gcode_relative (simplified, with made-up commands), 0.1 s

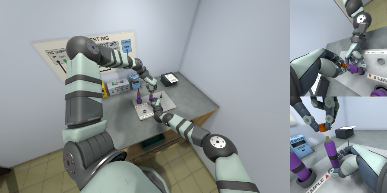R 513 316 40, 10 86 -50, 99 -12 0, 40, tips 13 13 104, 20 65 105, 5 66 105, -8 34 55. L 513 319 148, 2 0 -100, -39 92 -1, 9, tips 12 -27 104, 21 -49 106, 5 -46 105, -9 -36 48. Base. Head 39 47. Camera 117 52 611, 52 42 -74, 63 -78 0

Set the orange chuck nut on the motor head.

T1 G91 G1 X0.0 Y0.0 Z0.0 A0.0 B0.0 C0.0 S40.7
T2 G91 G1 X0.1 Y0.4 Z-2.1 A-0.2 B0.2 C0.0 S0.0
